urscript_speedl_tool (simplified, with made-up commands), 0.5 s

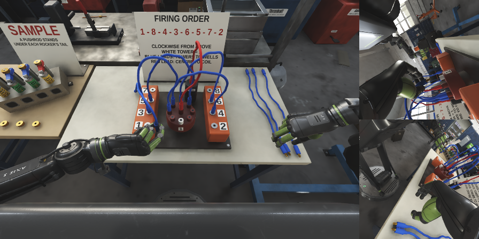R 353 455 204, 0 100 0, -100 0 -1, 40, tips 15 19 124, 24 75 126, 6 75 125, -10 40 66, -21 39 60. L -71 399 228, 55 14 83, -84 15 53, 8, tips 14 -35 124, 24 -58 126, 5 -58 125, -10 -43 56, -22 -41 51. Base. Head 0 57. Camera 1428, 0 84 54, 100 0 0

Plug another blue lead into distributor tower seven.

right: speedl(in_tool([0.000, -0.001, 0.001, 0.00, 0.00, 0.00]), a=5)
right: rq_move(147)
right: set_thumb([0.000, 0.000, 0.000])
right: set_index([0.000, 0.000, 0.000])
right: set_middle([0.000, 0.000, 0.000])
right: set_ring([0.000, 0.000, 0.000])
right: set_little([0.000, 0.000, 0.000])
left: speedl(in_tool([-0.058, -0.087, 0.138, -0.46, -0.37, 0.03]), a=5)
left: rq_move(255)
left: set_thumb([0.000, 0.000, 0.000])
left: set_index([0.000, 0.000, 0.000])
left: set_middle([0.000, 0.000, 0.000])
left: set_ring([0.000, 0.000, 0.000])
left: set_little([0.000, 0.000, 0.000])
set_base([0.000, 0.000, 0.000])
set_head([0.00, 0.00])
